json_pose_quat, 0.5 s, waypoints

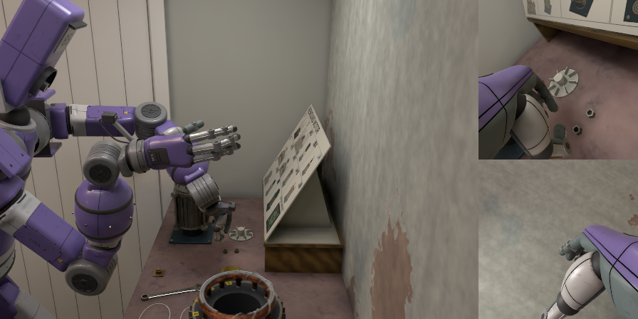R 544 -237 490, 83 53 18, 52 -85 10, 96, tips 15 -12 123, 21 106 124, 4 106 125, -13 107 122. L 571 109 51, 0 0 -100, -39 -92 0, 11, tips 17 -28 106, 18 -66 108, 6 -43 74, -10 -40 66. Base. Camera 525 -1099 747, 7 93 -35, 100 -8 0
{"right": {"position": [0.544, -0.237, 0.490], "rotation": [0.177, -0.607, -0.209, -0.746], "gripper": 0.096, "thumb": [0.015, -0.012, 0.123], "index": [0.021, 0.106, 0.124], "middle": [0.004, 0.106, 0.125], "ring": [-0.013, 0.107, 0.122]}, "left": {"position": [0.571, 0.109, 0.051], "rotation": [0.000, 0.980, -0.198, -0.001], "gripper": 0.011, "thumb": [0.017, -0.028, 0.106], "index": [0.018, -0.066, 0.108], "middle": [0.006, -0.043, 0.074], "ring": [-0.010, -0.040, 0.066]}, "base": [0.000, 0.000, 0.000]}

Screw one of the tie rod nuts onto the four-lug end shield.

{"right": {"position": [0.545, -0.237, 0.489], "rotation": [0.176, -0.606, -0.210, -0.746]}, "left": {"position": [0.574, 0.107, -0.003], "rotation": [0.001, 0.981, -0.196, -0.003], "thumb": [0.017, -0.029, 0.105], "index": [0.017, -0.066, 0.107], "ring": [-0.010, -0.040, 0.067]}}
